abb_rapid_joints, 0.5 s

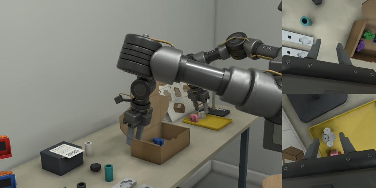R joints 101 23 -132 61 -75 15 50, 621 -410 50, -7 -30 -95, -97 23 0, 55. L joints 113 34 -117 108 -67 1 -17, 563 252 137, 24 0 -97, 0 -100 0, 44. Torso joints 674. Base. Camera -123 1111 607, 58 -77 -27, -80 -60 -3
T_ROB_R: MoveAbsJ [100.7,22.6,-132.1,60.9,-75.3,15.3,49.6], vmax, fine, tool0;
T_ROB_R: g_MoveTo 54.9;
T_ROB_L: MoveAbsJ [113.4,33.6,-116.8,108.0,-67.1,1.0,-17.0], vmax, fine, tool0;
T_ROB_L: g_MoveTo 43.9;
Set_torso [674.3];
Set_base [0.0,0.0,0.0];

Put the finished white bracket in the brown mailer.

T_ROB_R: MoveAbsJ [98.6,22.1,-132.2,59.1,-74.0,14.7,49.4], vmax, fine, tool0;
Set_base [-0.1,0.0,0.0];
